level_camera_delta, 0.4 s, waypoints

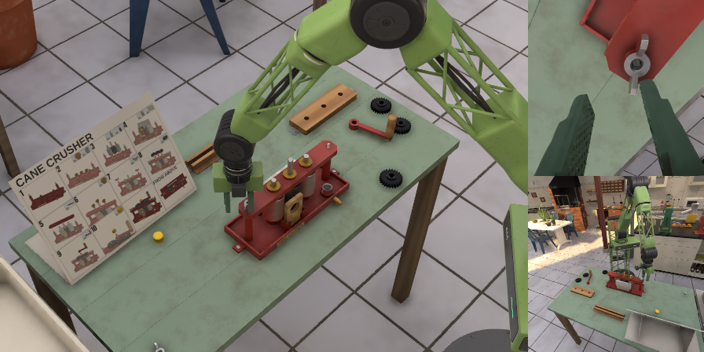R -50 1343 1105, 0 100 0, 100 0 6, 41. Base. Camera 1499, 0 74 67, 100 -1 0

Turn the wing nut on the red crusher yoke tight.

R480501524500486500499 B500500500
